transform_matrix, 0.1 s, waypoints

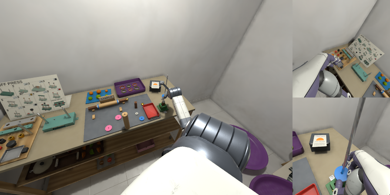R 425 -648 138, 48 6 -87, 12 -99 0, 22, tips 17 21 106, 17 72 108, 6 45 63, -10 43 56, -22 42 51. L 540 297 466, 39 -71 -58, -79 -58 18, 96, tips 15 12 123, 21 -106 124, 4 -106 125, -13 -107 122, -28 -104 102. Base. Head -49 42. Camera 105 -63 724, 49 -56 -67, -75 -66 0
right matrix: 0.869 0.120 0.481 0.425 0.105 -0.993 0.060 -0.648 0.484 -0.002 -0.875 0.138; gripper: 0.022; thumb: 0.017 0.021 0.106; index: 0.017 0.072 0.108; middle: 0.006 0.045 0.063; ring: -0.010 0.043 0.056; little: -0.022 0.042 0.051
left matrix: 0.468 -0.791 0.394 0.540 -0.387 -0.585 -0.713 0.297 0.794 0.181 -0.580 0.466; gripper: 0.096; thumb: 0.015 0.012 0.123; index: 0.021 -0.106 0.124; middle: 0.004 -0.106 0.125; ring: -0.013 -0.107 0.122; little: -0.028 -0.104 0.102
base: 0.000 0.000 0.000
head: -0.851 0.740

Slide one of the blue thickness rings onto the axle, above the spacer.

right matrix: 0.865 0.134 0.484 0.424 0.117 -0.991 0.066 -0.647 0.489 0.000 -0.872 0.097; gripper: 0.008; thumb: 0.017 0.026 0.105; index: 0.018 0.067 0.106; middle: 0.006 0.044 0.063; little: -0.021 0.041 0.051
left matrix: 0.468 -0.791 0.395 0.540 -0.387 -0.585 -0.713 0.297 0.794 0.181 -0.580 0.466
head: -0.843 0.738
